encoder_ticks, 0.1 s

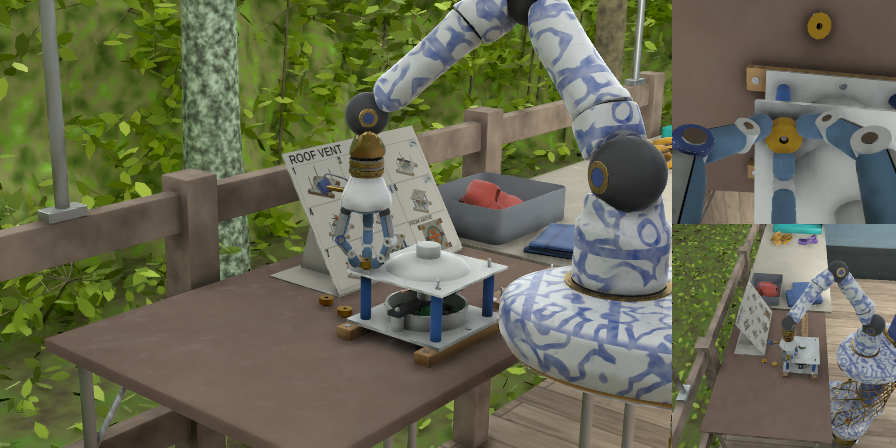R joints -130 -39 -132 110 -39 48 158, 484 -98 138, 0 0 -100, -75 -66 0, 23, tips 0 -19 146, 16 10 146, -18 10 146. Torso joints 579. Base. Camera 44 1471 665, 29 -92 -27, -95 -30 0
570,1600,546,3302,1603,2596,3845,23,0,-19,146,16,10,146,-18,10,146,579,0,0,2048

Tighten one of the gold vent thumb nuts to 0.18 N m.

574,1601,550,3304,1602,2597,3835,21,0,-19,147,17,9,146,-18,10,146,579,0,0,2048
